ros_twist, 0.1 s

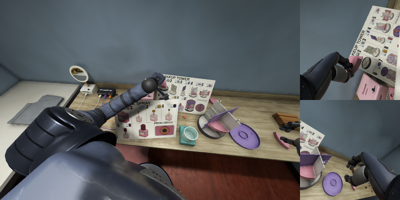R 530 -330 362, 42 3 -91, 90 9 42, 22, tips 15 28 125, 23 65 125, 6 65 126, -10 40 66, -21 39 60. L 572 280 285, 36 35 -87, -93 14 -33, 0, tips 15 -40 124, 24 -54 125, 5 -54 125, -10 -43 55, -22 -42 51. Base. Head 34 51. Camera 113 42 758, 52 34 -78, 55 -83 0

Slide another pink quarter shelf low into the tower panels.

right_twist: {linear: {x: 0.000, y: 0.000, z: 0.000}, angular: {x: 0.00, y: 0.00, z: 0.00}}
right_gripper: {position: 0.022}
right_thumb: {thumb_x: 0.000, thumb_y: 0.000, thumb_z: 0.000}
right_index: {index_x: 0.000, index_y: 0.000, index_z: 0.000}
right_middle: {middle_x: 0.000, middle_y: 0.000, middle_z: 0.000}
right_ring: {ring_x: 0.000, ring_y: 0.000, ring_z: 0.000}
right_little: {little_x: 0.000, little_y: 0.000, little_z: 0.000}
left_twist: {linear: {x: 0.073, y: -0.226, z: 0.018}, angular: {x: 0.07, y: 0.24, z: -0.78}}
left_gripper: {position: 0.001}
left_thumb: {thumb_x: 0.000, thumb_y: 0.000, thumb_z: 0.000}
left_index: {index_x: 0.000, index_y: 0.000, index_z: 0.000}
left_middle: {middle_x: 0.000, middle_y: 0.000, middle_z: 0.000}
left_ring: {ring_x: 0.000, ring_y: 0.000, ring_z: 0.000}
left_little: {little_x: 0.000, little_y: 0.000, little_z: 0.000}
cmd_vel: {linear: {x: 0.000, y: 0.000}, angular: {z: 0.00}}
head: {pan: 0.00, tilt: 0.00}
